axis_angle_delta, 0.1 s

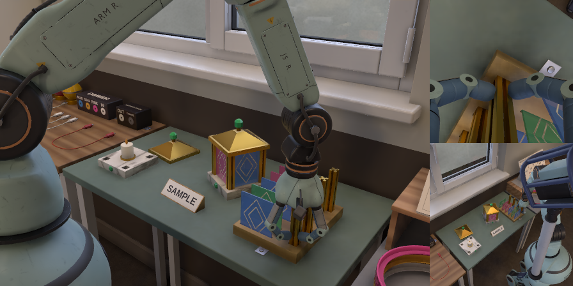R 372 -257 39, 0 0 -100, 0 100 0, 16, tips 0 -15 131, 15 8 132, -14 7 132. Base. Camera -244 -576 547, 69 60 -41, 65 -76 -1

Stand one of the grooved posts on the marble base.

position: -0.1 -0.1 0.6; gripper: 0.1; thumb: 0.0 0.5 -0.2; index: -1.0 -0.4 -0.6; middle: 1.1 -0.5 -0.7
base: 0.0 0.0 0.0
